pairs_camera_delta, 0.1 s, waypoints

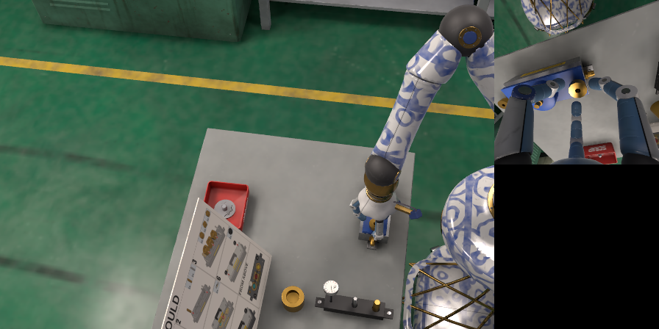R 309 138 1624, 9 51 85, -85 49 -20, 43, tips 0 -29 146, 26 15 147, -26 15 147. Base. Camera 1558, -9 -52 -85

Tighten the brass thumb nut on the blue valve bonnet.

position x=-2 y=+1 z=+0 rotation rx=-2.7 ry=-13.4 rz=-22.7 grip=+1 thumb thumb_x=+0 thumb_y=+0 thumb_z=+0 index index_x=+0 index_y=+0 index_z=+0 middle middle_x=+1 middle_y=+0 middle_z=+0 | base forward=+0 left=+0 turn_left=+0.0
